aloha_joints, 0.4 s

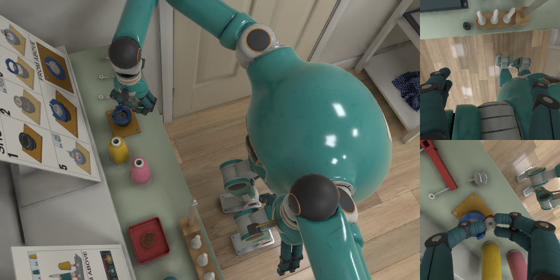R joints 111 80 -62 121 103 -95 -82, 442 -209 68, -1 1 -100, -87 49 1, 11, tips 0 -15 129, 12 14 131, -12 13 131. L joints 151 102 -56 141 -29 108 -5, 220 247 234, 0 0 -100, 0 -100 0, 126, tips 0 75 145, 12 -74 147, -12 -74 147. Torso joints 321. Base. Camera 462 362 989, -20 -41 -89, -96 26 9
[2.636, 1.782, -0.969, 2.453, -0.500, 1.884, -0.083, 1.00, 0.000, 0.075, 0.145, 0.012, -0.074, 0.147, -0.012, -0.074, 0.147, 1.940, 1.400, -1.083, 2.120, 1.801, -1.658, -1.434, 0.09, 0.000, -0.015, 0.129, 0.012, 0.014, 0.131, -0.012, 0.013, 0.131, 0.321, 0.000, 0.000, 0.000]

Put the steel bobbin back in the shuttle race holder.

[2.639, 1.781, -0.968, 2.450, -0.497, 1.887, -0.081, 1.00, 0.000, 0.075, 0.145, 0.012, -0.074, 0.147, -0.012, -0.074, 0.147, 1.935, 1.339, -1.074, 2.001, 1.759, -1.692, -1.997, 0.00, 0.000, -0.011, 0.127, 0.012, 0.009, 0.129, -0.012, 0.010, 0.129, 0.319, 0.000, 0.000, 0.000]
